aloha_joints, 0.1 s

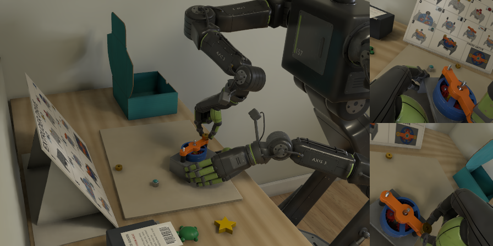R joints 86 2 -104 103 65 -110 152, 397 -3 913, 1 0 -100, 63 -77 1, 6, tips 15 31 124, 16 60 126, 7 45 63, -10 43 56, -22 42 51. L joints -13 12 -23 120 -4 -38 79, 423 49 849, 41 -74 -54, -88 -48 0, 96, tips 16 17 121, 22 -111 121, 5 -110 125, -12 -104 123, -28 -104 103. Torso joints 445. Base. Camera 826 994 1529, -30 -83 -48, -95 32 5
[-0.230, 0.208, -0.396, 2.087, -0.065, -0.669, 1.381, 1.00, 0.016, 0.017, 0.121, 0.022, -0.111, 0.121, 0.005, -0.110, 0.125, -0.012, -0.104, 0.123, -0.028, -0.104, 0.103, 1.501, 0.041, -1.821, 1.799, 1.136, -1.924, 2.648, 0.07, 0.015, 0.031, 0.124, 0.016, 0.060, 0.126, 0.007, 0.045, 0.063, -0.010, 0.043, 0.056, -0.022, 0.042, 0.051, 0.445, 0.000, 0.000, 0.000]

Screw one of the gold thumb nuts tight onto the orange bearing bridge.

[-0.231, 0.203, -0.394, 2.086, -0.067, -0.672, 1.383, 1.00, 0.015, 0.004, 0.124, 0.019, -0.097, 0.125, 0.004, -0.100, 0.126, -0.012, -0.102, 0.124, -0.028, -0.104, 0.103, 1.500, 0.039, -1.817, 1.793, 1.142, -1.922, 2.640, 0.05, 0.015, 0.031, 0.124, 0.016, 0.061, 0.126, 0.007, 0.045, 0.064, -0.010, 0.043, 0.056, -0.021, 0.041, 0.051, 0.445, 0.000, 0.000, 0.000]
